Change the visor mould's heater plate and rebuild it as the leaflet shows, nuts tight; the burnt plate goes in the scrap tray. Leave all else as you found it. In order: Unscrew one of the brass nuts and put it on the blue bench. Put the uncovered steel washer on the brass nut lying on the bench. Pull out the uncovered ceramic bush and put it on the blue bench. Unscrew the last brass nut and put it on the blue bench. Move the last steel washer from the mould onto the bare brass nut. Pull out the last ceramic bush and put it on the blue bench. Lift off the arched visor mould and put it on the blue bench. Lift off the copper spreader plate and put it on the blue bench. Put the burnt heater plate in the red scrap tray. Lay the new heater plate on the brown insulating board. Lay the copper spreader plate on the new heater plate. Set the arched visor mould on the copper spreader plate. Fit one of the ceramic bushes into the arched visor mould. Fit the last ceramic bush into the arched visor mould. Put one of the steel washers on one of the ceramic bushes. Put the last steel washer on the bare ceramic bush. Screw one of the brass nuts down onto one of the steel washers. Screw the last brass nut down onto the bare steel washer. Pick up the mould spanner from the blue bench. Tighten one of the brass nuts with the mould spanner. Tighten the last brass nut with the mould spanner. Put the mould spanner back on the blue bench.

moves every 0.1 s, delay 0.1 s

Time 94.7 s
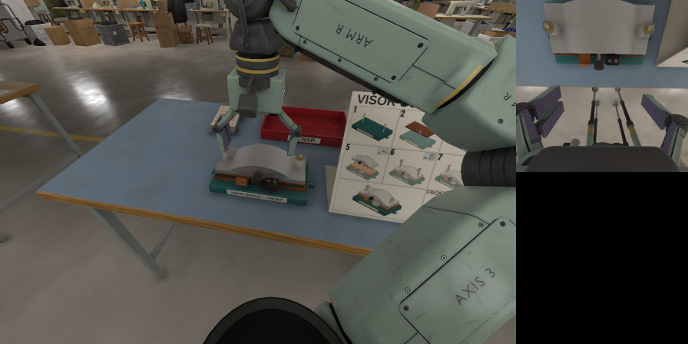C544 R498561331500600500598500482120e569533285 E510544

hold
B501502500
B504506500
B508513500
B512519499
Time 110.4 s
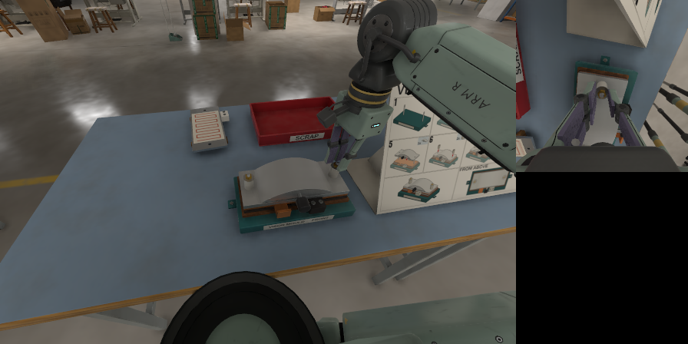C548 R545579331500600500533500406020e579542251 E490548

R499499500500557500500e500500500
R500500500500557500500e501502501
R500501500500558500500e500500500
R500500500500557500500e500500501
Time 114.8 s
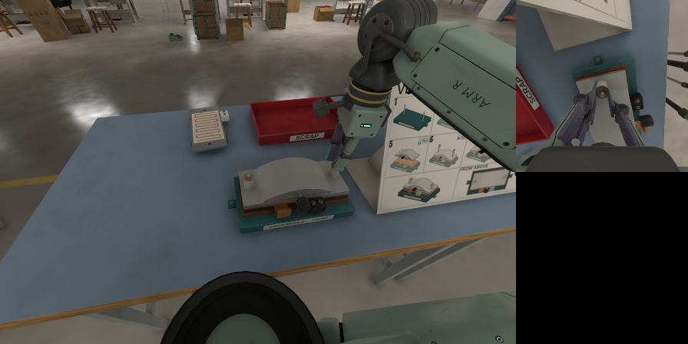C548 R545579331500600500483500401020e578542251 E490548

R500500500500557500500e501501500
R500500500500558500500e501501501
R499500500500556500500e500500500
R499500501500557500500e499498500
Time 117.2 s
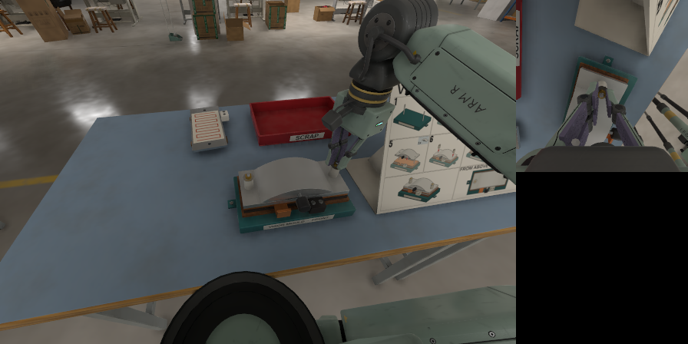C548 R545579331500600500559500419012e580546253 E490548

R501499501501444500500e499498499
R500499501501444500500e502506503
R500499501501442500500e504511506
R500499501500446500500e502506505
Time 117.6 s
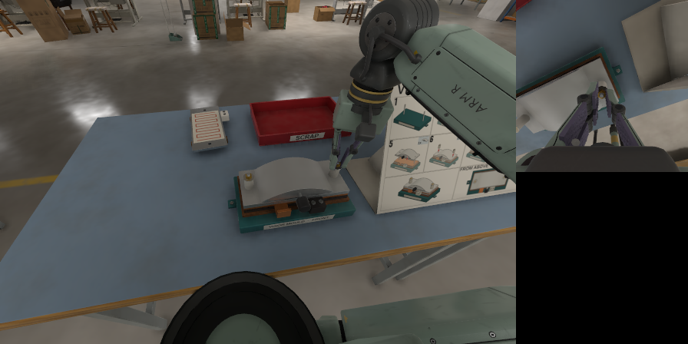C548 R545579331500600500599500485012e580546253 E490548

R500499501500465500500
R500499501501490500510
R500499501500519500508e496488494
R500500501500543500500
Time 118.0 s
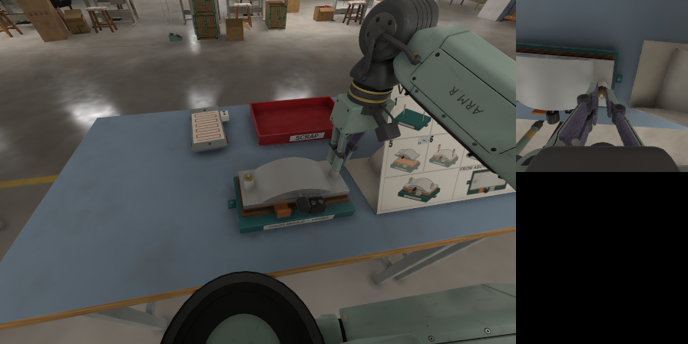C548 R545579331500600500598500522014e581548254 E490548

R500500500500555500500e493481490
R500500499500558500500e497492494
R500500499500557500500e500500499
R500500499500556500500e500500499
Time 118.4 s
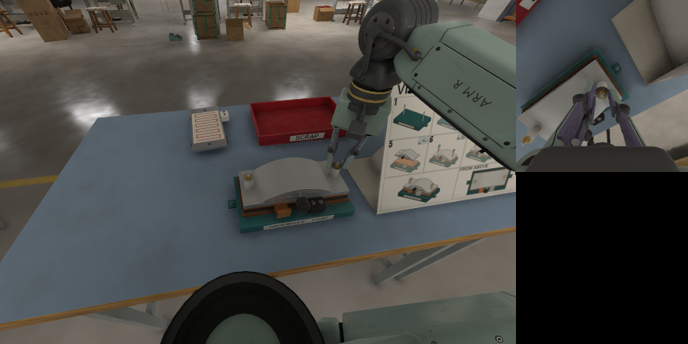C548 R545579331500600500591500458022e578542251 E490548

R500500499500557500500e499498499
R500500499500557500500e500500499
R500500500500557501500e501502501
R499500500500556501500e500500500
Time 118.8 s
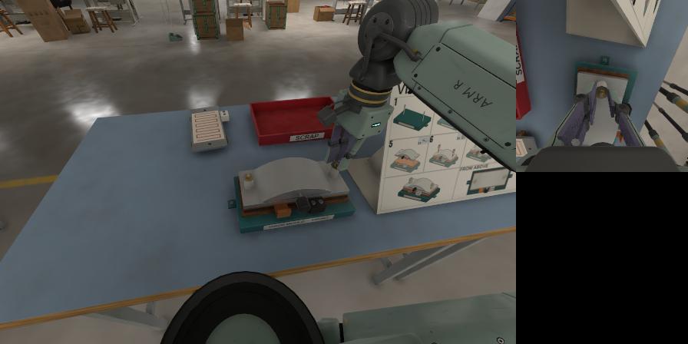C548 R545579331500600500523500403020e578542250 E490548

R499500500499557500500e500500501
R499500500499558500500e500500500
R500500501500557500500e500501501
R500500500500557500500e500500499
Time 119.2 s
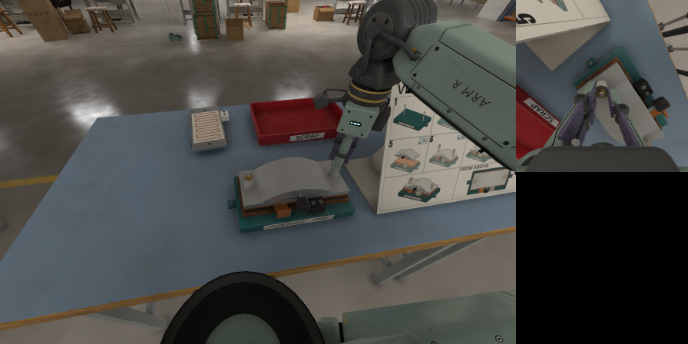C548 R545579331500600500447500415020e578542251 E490548

R500500500500557500500e500500500
R500500501500557500500e501501501
R500500501500558500500e500500501
R500500501500554500500e500500500
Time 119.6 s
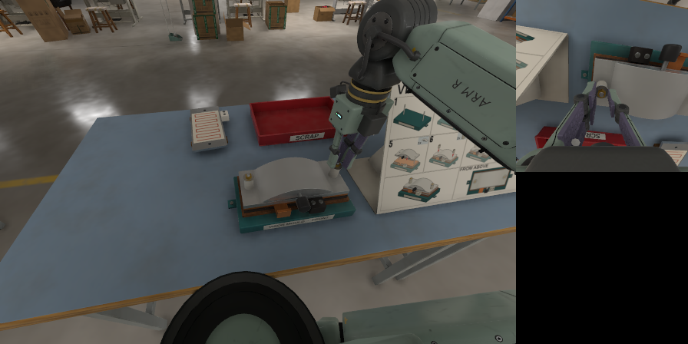C548 R545579331500600500405500470020e578542251 E490548

R500500500500535500500
hold
hold
R500500500500500500500
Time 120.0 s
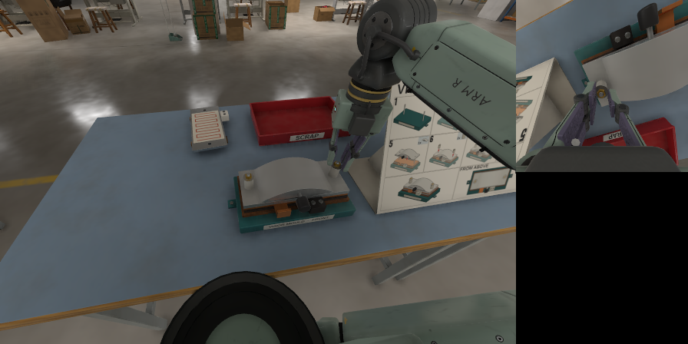C548 R545579331500600500402500521020e578541251 E490548

hold
R500500500500496500488
R500500500500478500500
R500500500500457500500
R500500500500446500500e505513506
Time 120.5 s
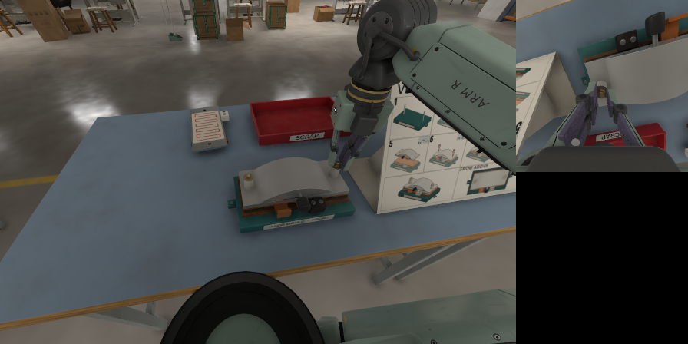C548 R545579331500600500400500501013e579543251 E490548

R499500500500444500500e501502500
R500500500500444500500e499497498
R500500500500442500500e499497499
R500500500500442500500e499497499
